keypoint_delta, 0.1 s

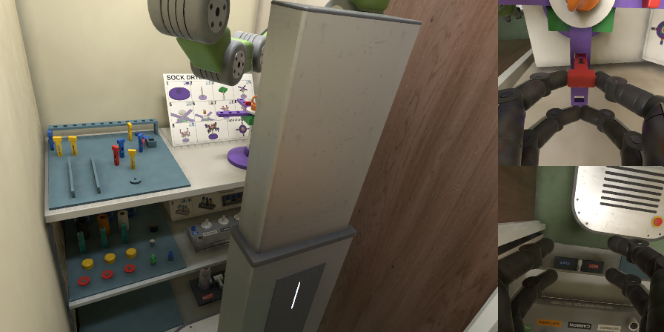R 177 804 937, 10 98 -18, -80 -3 -60, 50, tips 18 -33 147, 18 33 147, -18 33 147, -18 -33 147. L 161 360 1203, 6 100 5, -40 -2 91, 19, tips 18 17 146, 18 -18 146, -18 -5 141, -18 5 142. Base. Camera 1469, 6 49 87, 99 -13 0

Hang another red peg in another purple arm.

R500500500503500503496500497i500500500m500500500r500499500 L500525500505500486494500512t500473486i500540477m500524486r500476485 B500500500
